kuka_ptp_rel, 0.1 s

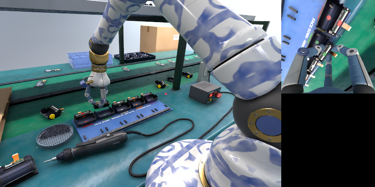R joints -5 47 -2 83 10 50 -1, 605 55 58, 1 10 -99, 100 -4 1, 19, tips 0 -19 147, 14 10 145, -13 10 145. Torso joints 480. Base. Camera 41 283 399, 69 -57 -44, -63 -78 3

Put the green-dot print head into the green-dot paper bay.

PTP_REL {A1 0.07, A2 0.55, A3 0.07, A4 -0.94, A5 0.04, A6 1.28, A7 0.10}
GRIP(4.5)
